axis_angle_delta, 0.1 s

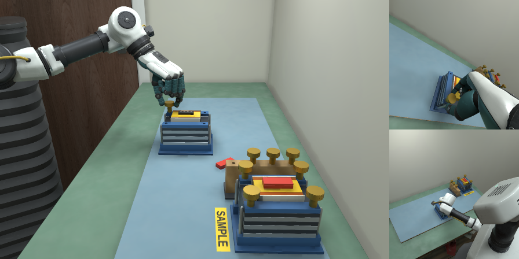R 441 -427 122, 0 0 -100, 70 -71 0, 16, tips 17 25 124, 15 66 125, 7 45 70, -10 42 62, -21 40 56. Base. Camera 128 -1157 398, 43 80 -41, 88 -47 -1

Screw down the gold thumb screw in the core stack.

position: 0.0 -0.1 0.0; rotation: 0.06 0.83 -0.56 0.1; gripper: 1.6; thumb: -1.2 0.2 0.0; index: 1.1 -0.2 0.0; middle: 0.0 0.0 -0.1; ring: 0.0 0.0 0.0; little: 0.0 0.0 0.0
base: 0.0 0.0 0.0
